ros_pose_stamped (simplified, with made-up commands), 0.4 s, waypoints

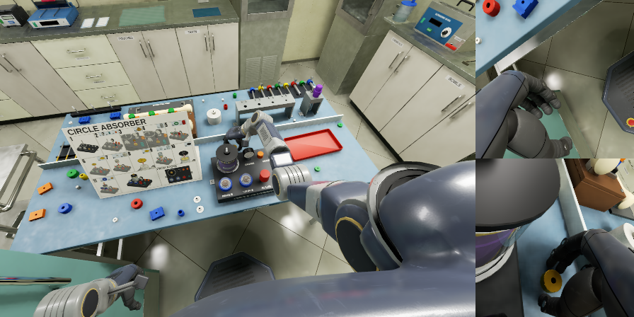R 625 -176 15, 0 0 -100, 65 76 0, 36, tips 15 21 124, 24 72 126, 6 72 125, -10 42 59, -22 41 54. L 157 252 93, -47 0 -88, -88 0 47, 40, tips 15 -19 124, 21 -74 125, 4 -74 126, -12 -75 122, -27 -77 109. Base. Head -18 56. Camera 100 -22 739, 53 -17 -83, -31 -95 0
right_pose: {position: {x: 0.6253, y: -0.1760, z: 0.0151}, orientation: {x: -0.348, y: -0.938, z: -0.001, w: 0.001}}
right_gripper: {position: 0.0358}
right_thumb: {thumb_x: 0.0147, thumb_y: 0.0215, thumb_z: 0.1242}
right_index: {index_x: 0.0242, index_y: 0.0723, index_z: 0.1256}
right_middle: {middle_x: 0.0061, middle_y: 0.0722, middle_z: 0.1249}
right_ring: {ring_x: -0.0104, ring_y: 0.0417, ring_z: 0.0594}
right_little: {little_x: -0.0221, little_y: 0.0406, little_z: 0.0538}
left_pose: {position: {x: 0.1575, y: 0.2522, z: 0.0934}, orientation: {x: 0.687, y: -0.685, z: -0.170, w: 0.170}}
left_gripper: {position: 0.0399}
left_thumb: {thumb_x: 0.0151, thumb_y: -0.0194, thumb_z: 0.1245}
left_index: {index_x: 0.0209, index_y: -0.0745, index_z: 0.1254}
left_middle: {middle_x: 0.0042, middle_y: -0.0740, middle_z: 0.1255}
left_ring: {ring_x: -0.0124, ring_y: -0.0751, ring_z: 0.1217}
left_little: {little_x: -0.0275, little_y: -0.0773, little_z: 0.1091}
base: {forward: 0.0000, left: 0.0000, turn_left: 0.000}
head: {pan: -0.319, tilt: 0.983}

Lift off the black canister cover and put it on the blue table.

right_pose: {position: {x: 0.6016, y: -0.1623, z: 0.1311}, orientation: {x: -0.455, y: -0.890, z: 0.002, w: 0.000}}
right_gripper: {position: 0.0364}
right_thumb: {thumb_x: 0.0149, thumb_y: 0.0214, thumb_z: 0.1242}
right_index: {index_x: 0.0242, index_y: 0.0728, index_z: 0.1256}
right_middle: {middle_x: 0.0061, middle_y: 0.0720, middle_z: 0.1249}
right_ring: {ring_x: -0.0100, ring_y: 0.0400, ring_z: 0.0657}
right_little: {little_x: -0.0209, little_y: 0.0396, little_z: 0.0588}
left_pose: {position: {x: 0.1575, y: 0.2523, z: 0.0933}, orientation: {x: 0.687, y: -0.686, z: -0.170, w: 0.170}}
left_gripper: {position: 0.0403}
left_thumb: {thumb_x: 0.0153, thumb_y: -0.0188, thumb_z: 0.1246}
left_index: {index_x: 0.0209, index_y: -0.0739, index_z: 0.1259}
left_middle: {middle_x: 0.0041, middle_y: -0.0740, middle_z: 0.1256}
left_little: {little_x: -0.0274, little_y: -0.0772, little_z: 0.1091}
base: {forward: -0.0001, left: 0.0001, turn_left: 0.000}
